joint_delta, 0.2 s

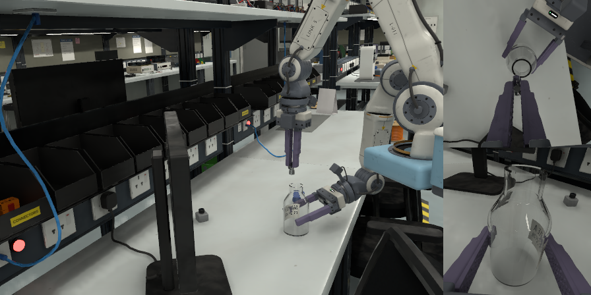R joints -52 78 97 144 70 3, 532 354 50, 5 96 -28, 100 -5 0, 69. L joints 34 16 134 0 28 89, 533 358 203, 2 2 -100, -84 -55 -3, 9. Torso joints 739. Camera -383 855 532, 92 -30 -26, -32 -95 -4

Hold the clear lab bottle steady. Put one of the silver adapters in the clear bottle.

R500500501500501500490 L489530512500472511491
